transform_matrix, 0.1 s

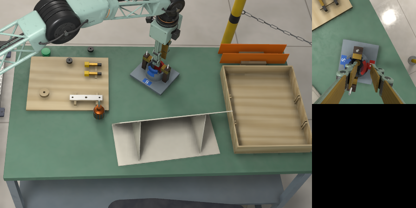R 1111 8 103, 0 0 -100, 91 42 0, 42. Base. Camera 249 -1007 1740, 37 42 -83, 84 -53 10
matrix: -0.416 0.910 -0.001 1.111 0.910 0.416 0.000 0.008 0.000 -0.001 -1.000 0.103; gripper: 0.042
base: 0.000 0.000 0.000

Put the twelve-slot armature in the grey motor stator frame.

matrix: -0.399 0.917 -0.011 1.092 0.913 0.398 0.093 0.002 0.090 0.027 -0.996 0.138
